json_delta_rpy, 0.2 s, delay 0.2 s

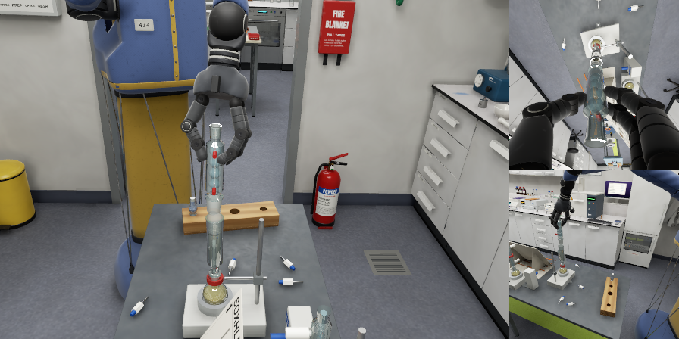R 1020 -39 462, 31 -20 -93, 54 84 0, 26, tips 0 -24 176, 15 26 178, -15 22 177. Camera 1770 -252 838, -82 33 -47, 36 93 4

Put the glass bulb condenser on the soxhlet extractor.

{"arm": {"position": {"x": 0.9, "y": -0.8, "z": -3.1}, "rotation": {"roll": 0.7, "pitch": 0.2, "yaw": 0.5}, "grip": 0.08}}
